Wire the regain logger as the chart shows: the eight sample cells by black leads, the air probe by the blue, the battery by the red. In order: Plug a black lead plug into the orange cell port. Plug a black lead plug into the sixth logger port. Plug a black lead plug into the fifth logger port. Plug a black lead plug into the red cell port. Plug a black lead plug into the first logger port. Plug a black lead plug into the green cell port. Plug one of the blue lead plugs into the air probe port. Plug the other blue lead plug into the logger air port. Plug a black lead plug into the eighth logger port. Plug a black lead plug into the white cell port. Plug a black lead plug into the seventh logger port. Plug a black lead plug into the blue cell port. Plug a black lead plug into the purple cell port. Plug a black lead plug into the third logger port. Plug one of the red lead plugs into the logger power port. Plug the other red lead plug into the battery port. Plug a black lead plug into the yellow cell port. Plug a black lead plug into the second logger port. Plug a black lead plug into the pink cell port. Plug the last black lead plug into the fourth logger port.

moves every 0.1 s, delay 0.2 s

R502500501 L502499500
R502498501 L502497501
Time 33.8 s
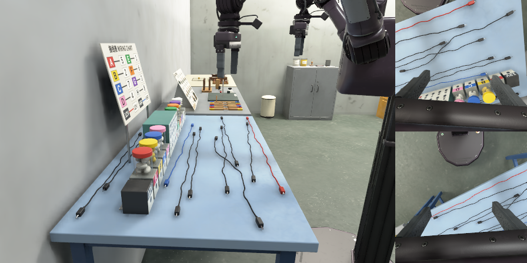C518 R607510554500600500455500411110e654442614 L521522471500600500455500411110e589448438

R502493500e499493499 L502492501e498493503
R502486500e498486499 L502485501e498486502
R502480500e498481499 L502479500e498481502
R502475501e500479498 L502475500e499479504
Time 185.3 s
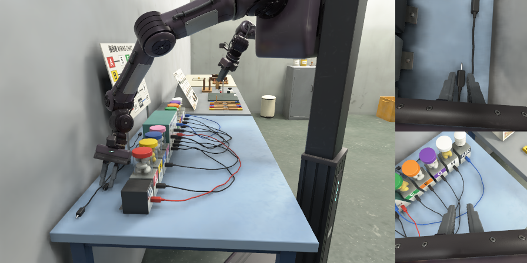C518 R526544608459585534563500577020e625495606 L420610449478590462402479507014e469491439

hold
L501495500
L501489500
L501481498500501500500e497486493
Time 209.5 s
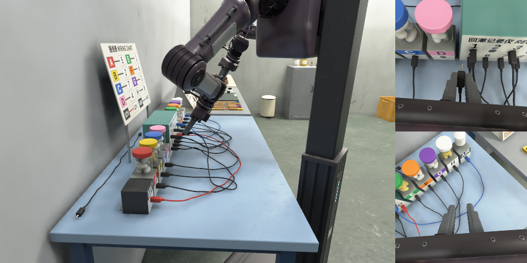C518 R526544609459585534563500577020e625495606 L484584515446584505510500599013e490515428

L489510526501498500500
L488510514
L490508505
L494504500
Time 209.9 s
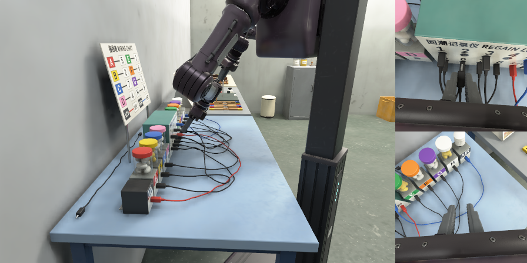C518 R526544609459585534563500577020e625495606 L479588528446584503507500600013e494523439

L498500499500499500500
hold
L501500499
hold
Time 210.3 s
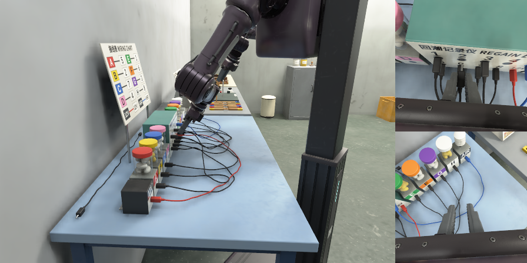C518 R526544609459585534563500577020e625495606 L478589528446584503506500600013e495523439

hold
L500500498
hold
L500500498
hold
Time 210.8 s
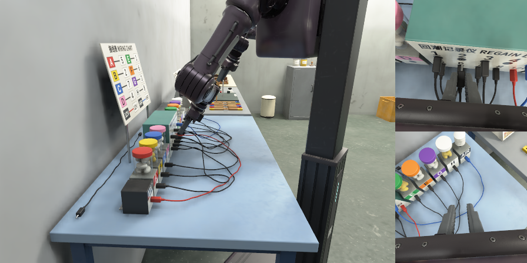C518 R526544609459585534563500577020e625495606 L478590528446584503506500600013e495523439

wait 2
L499499499
L497498499
L496499499
L496499499501501501500
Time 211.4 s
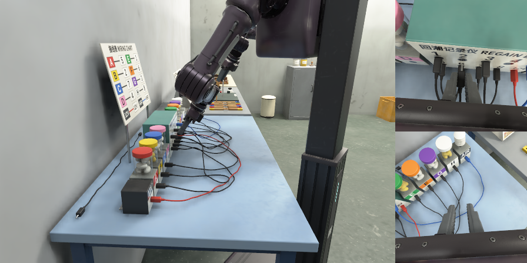C518 R526544609459585534563500577020e625495606 L477590528446584503506500600013e495523439

L496499500
L495499500500500500500
L495499499
L494498499
